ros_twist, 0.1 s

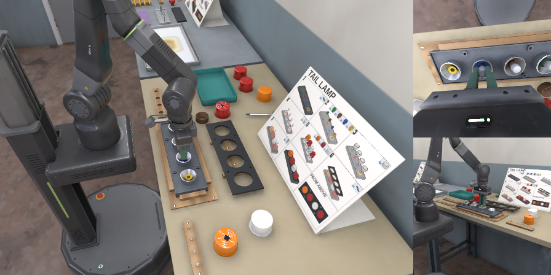R 331 -228 60, 0 0 -100, 1 100 0, 16. Base. Camera 236 -891 760, 18 70 -69, 97 -25 0

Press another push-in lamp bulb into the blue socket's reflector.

twist: {linear: {x: -0.001, y: 0.002, z: -0.020}, angular: {x: 0.00, y: 0.00, z: 0.00}}
gripper: {position: 0.000}
cmd_vel: {linear: {x: 0.000, y: 0.000}, angular: {z: 0.00}}
